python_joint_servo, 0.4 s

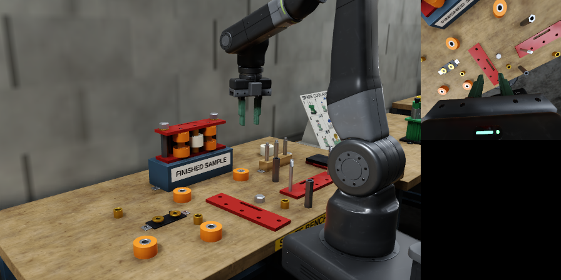R joints -12 17 96 1 68 25, 453 21 258, 0 1 -100, -23 -97 -1, 33. Torso joints 510. Base. Camera -455 660 504, 84 -47 -26, -49 -87 -1
arm.servo_j([-0.213, 0.292, 1.673, 0.013, 1.178, 0.438])
arm.gripper.move(0.033)
torso.move(0.510)
base.move(0.000, 0.000, 0.000)

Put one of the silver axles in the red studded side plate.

arm.servo_j([-0.026, 0.455, 1.505, 0.000, 1.182, 0.322])
